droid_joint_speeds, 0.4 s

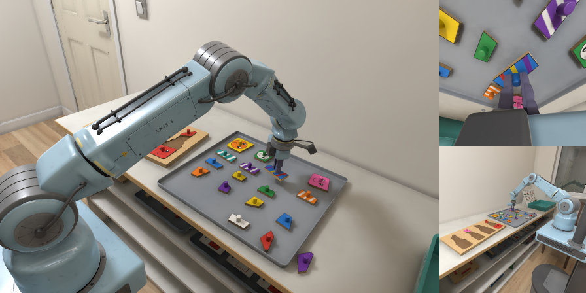R joints 16 60 9 71 -26 58 -159, 686 -120 66, -1 0 -100, 66 75 -1, 11. Torso joints 517. Base. Camera -11 -458 637, 64 54 -55, 66 -75 4

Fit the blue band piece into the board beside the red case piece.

[-0.49, -0.26, -0.33, 0.39, 0.43, -0.19, 1.62, 1.00, 0.000, 0.000, 0.000, 0.000]
